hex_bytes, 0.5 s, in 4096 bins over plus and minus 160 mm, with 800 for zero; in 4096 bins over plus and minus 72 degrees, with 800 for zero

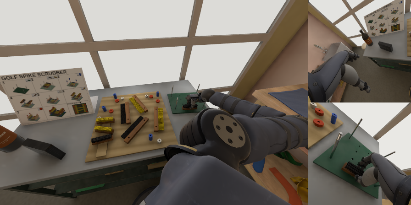R 269 561 543, -1 100 2, -11 -2 99, 17, tips 14 30 123, 23 62 124, 5 62 123, -10 43 56, -22 41 51. L -463 144 -107, 0 100 1, 79 0 -61, 96, tips 15 12 123, 21 -106 124, 4 -106 125, -13 -107 122, -28 -104 102. Base. Head -52 44. Camera 605, 0 70 72, 100 0 0

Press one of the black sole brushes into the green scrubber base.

7FF7FC861800800800FA38008008008008008008008008008008008008008008008427DF7E67FD7FA800000800800800800800800800800800800800800800800800800800800800800
